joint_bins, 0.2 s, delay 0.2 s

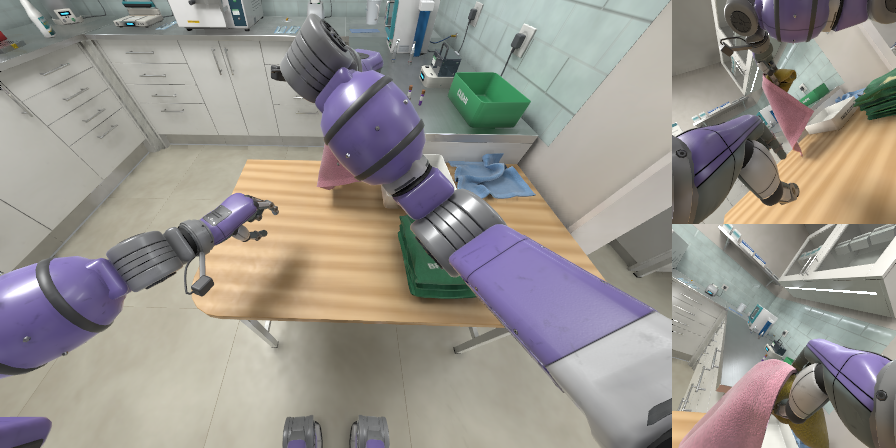R joints 85 -1 -42 85 -24 -101 55, 664 -56 1096, 43 -25 -87, 75 -44 49, 7, tips 15 32 123, 15 62 124, 6 46 63, -10 43 56. L joints 35 65 -36 125 16 -17 42, 477 152 917, 47 -33 -82, -67 47 -57, 24, tips 15 -19 124, 15 -74 126, 6 -44 74, -10 -40 66. Torso joints 433. Base. Head 0 52. Camera 161 0 1309, 62 0 -78, 0 -100 0

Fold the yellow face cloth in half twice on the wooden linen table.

136 127 112 127 135 121 140 0 128 128 128 128 128 128 128 128 128 128 128 128 128 128 128 128 128 128 128 65 128 128 128 128 128 128 128 128 128 128 128 128 128 128 128 128 128 128
